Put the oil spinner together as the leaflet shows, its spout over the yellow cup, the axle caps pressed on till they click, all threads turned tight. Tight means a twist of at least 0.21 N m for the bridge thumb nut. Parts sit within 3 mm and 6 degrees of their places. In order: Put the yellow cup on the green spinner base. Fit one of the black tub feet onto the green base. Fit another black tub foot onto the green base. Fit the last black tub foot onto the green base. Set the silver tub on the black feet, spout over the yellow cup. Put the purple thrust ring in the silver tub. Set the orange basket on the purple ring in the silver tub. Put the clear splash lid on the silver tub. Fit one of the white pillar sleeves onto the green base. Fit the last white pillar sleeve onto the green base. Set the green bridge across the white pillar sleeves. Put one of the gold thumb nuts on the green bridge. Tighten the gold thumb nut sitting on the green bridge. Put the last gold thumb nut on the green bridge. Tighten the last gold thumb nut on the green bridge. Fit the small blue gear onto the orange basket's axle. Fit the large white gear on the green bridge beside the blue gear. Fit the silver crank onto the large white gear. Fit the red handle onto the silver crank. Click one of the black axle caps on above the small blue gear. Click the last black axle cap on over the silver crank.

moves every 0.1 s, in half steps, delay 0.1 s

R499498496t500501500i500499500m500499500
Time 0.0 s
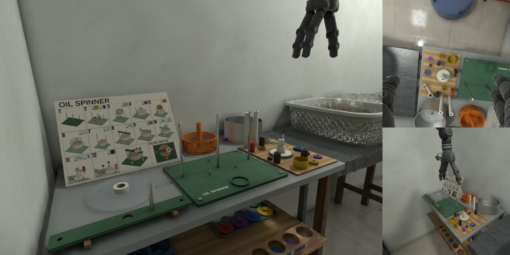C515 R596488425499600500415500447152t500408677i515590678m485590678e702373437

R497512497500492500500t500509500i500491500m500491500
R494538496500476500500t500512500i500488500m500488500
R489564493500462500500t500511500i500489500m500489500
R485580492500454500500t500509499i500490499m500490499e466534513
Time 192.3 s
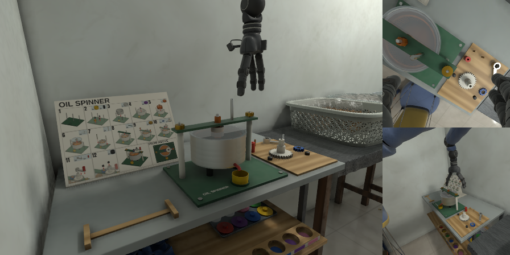C515 R548516441497600500554502584149t500413677i515585679m485584679e649397468

R503498497497488505500t500509499i500490499m500489499
R496496495501484502500t500507500i500489500m500489500
R496496495502480499500t500506500i500489500m500488500
R501498496502478499500t500506500i500488500m500488500
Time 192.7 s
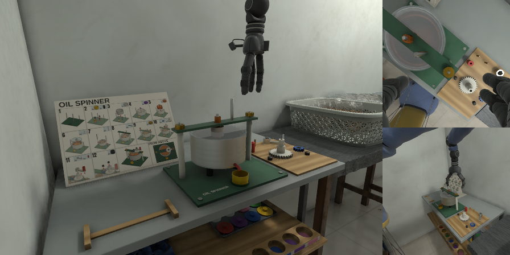C515 R548516441493600497544505589122t500425677i515570678m485569678e654399469

R501498497502474499500t500507500i500489500m500488500
R501496497504472499500t500508500i500489500m500488500
R501496497504472499500t500508500i500488500m500488500
R501498496501472497500t500509500i500488500m500488500e492492496
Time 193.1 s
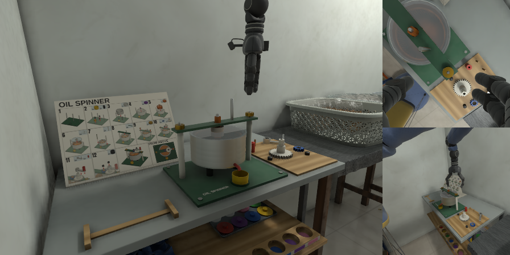C515 R548516441495600498526503596100t500434677i515557678m485555678e653398468

R501498496501472497500t500509500i500488500m500488500
R501496496502472499500t500510500i500488500m500488500
R501496497502472499500t500509500i500488500m500488500
R501498497502476499500t500509500i500488500m500488500
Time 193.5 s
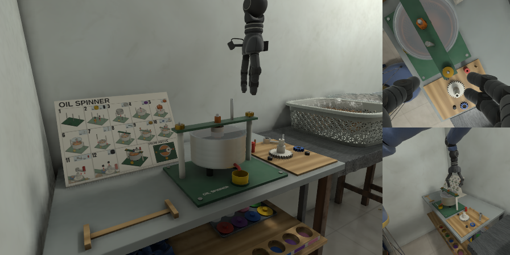C515 R548516441496600498506502600075t500445677i515543678m485541678e652396468

R499498498502480499500t500511500i500488500m500488500
R499496496502482499500t500512500i500488500m500489500
R501500496502486499500t500512500i500495500m500495500
R501518496502492499500t500512500i500494500m500496500
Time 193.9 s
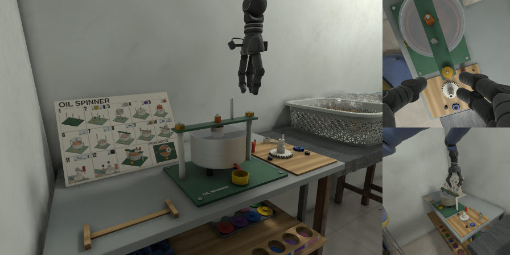C515 R548516441497600499490501600048t500458677i515529678m485528678e651395467

R501538497500496500500t500512500
R499560498t500501500i500498500e486532509
R499572498500498500500t500504499i500495499m500495499
R499562496t500504500i500499500m500499500
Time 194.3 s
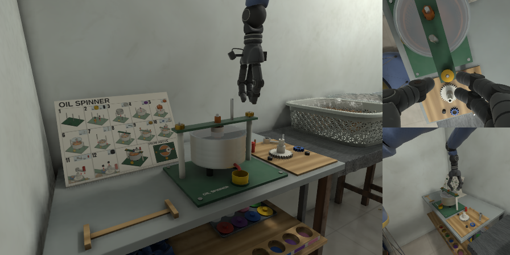C515 R548526441498600499487501599036t500467677i515525678m485525678e649399468

R501542496t500504499i500498499m500499499
R501522497502500499500t500507498i500496499m500496499
R501510497t500505500i500495500m500496500
R499502496502500499500t500503501i500496501
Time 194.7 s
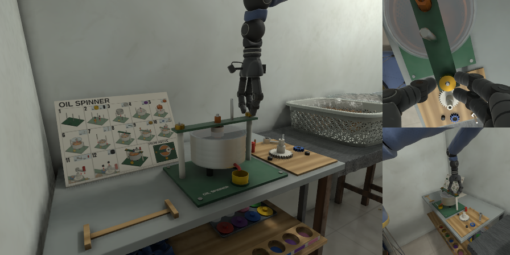C515 R548535441498600500487500599024t500474675i515521677m485521677e645404469

Rt500502501i500497501m500497501
Rt500504500i500501500m500501500
Rt500505500
Rt500505500m500502500
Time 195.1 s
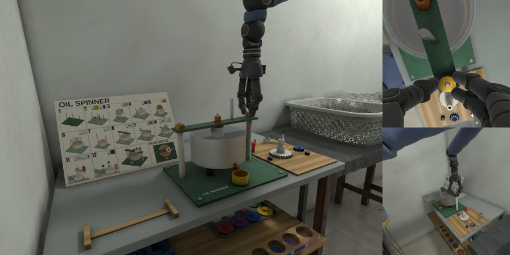C515 R548535441498600500487500599020t500477676i515520678m485520678e644404469

Rt500501500i500498500m500499500
R501498497500508500500t500505498i500494499m500494499
R499498498500518500500t500509496i500490497m500490497
R499498498500532500500t500512495i500489496m500489496
R499496496500548500500t500507497i500494498m500494498
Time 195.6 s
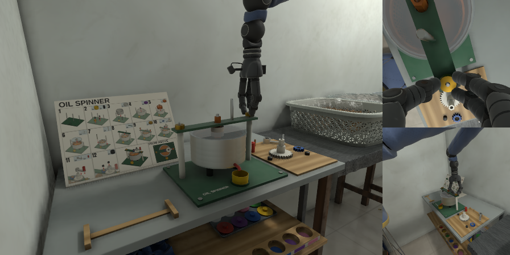C515 R548535441498600500493500600017t500480676i515519678m485519678e645405469

R499498496500568500500t500508497i500494498m500493498e501514504
R499498496499586498500t500509497
R499498496499596498500t500510497i500492498m500492498
R499498498500598500500t500511496i500491497m500490497e507522508
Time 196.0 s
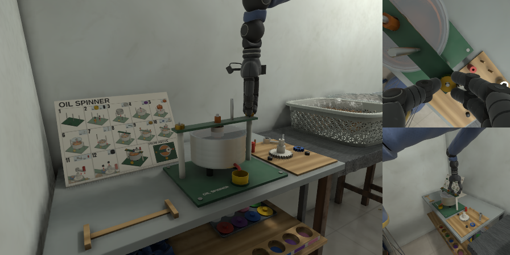C515 R548535441499600500540501592016t500480676i515518678m485519677e645407470

R499498498500598500500t500511496
R499498498500596500500i500492497
R499500498500596500500t500506498i500495498m500494498
R499500498500598500500t500502499i500498499m500497499e504520505
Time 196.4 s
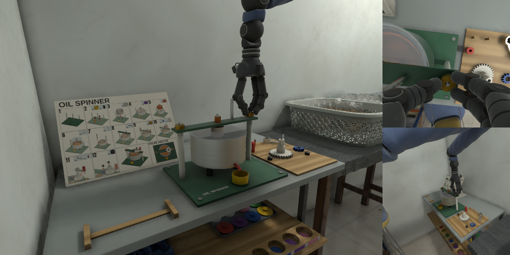C515 R548535442499600500591501542014t500481676i515517678m485518678e646412471

R501500497500598500500
R501500497499598498500
R501500497499596498500m500497499e504520505
R499500498500596500500i500498500
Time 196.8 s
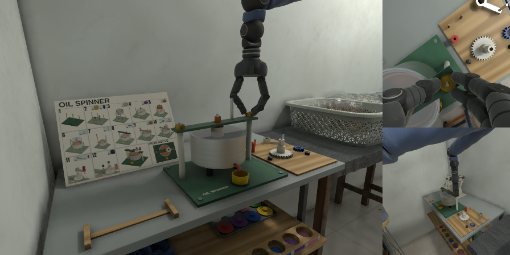C515 R548535442499600500596501471016t500480676i515517677m485518678e647416472

R501498497500598500500
R501500497500598500500e504522505
R501500497500598500500
R501500496500598500500
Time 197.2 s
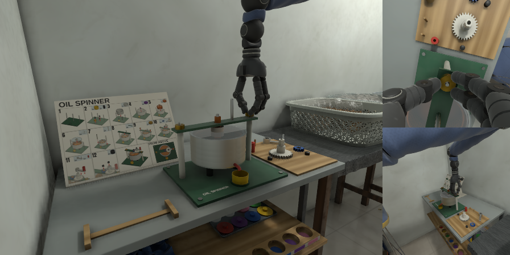C515 R548535443499600500553501415016t500480676i515517678m485518678e648419473

R501500496500596500500e503518503
R501500497499596498500
R501500496497598499500
R501500496498598501500e508518504
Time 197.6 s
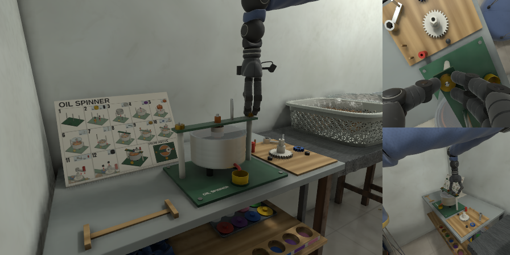C515 R548535442499600500484500401016t500480676i515517678m485518677e648423474

R501500497500598500500
R501498496500596500500e503508501
R501500496500592500500e499488498
R501500496500590500500e499486498
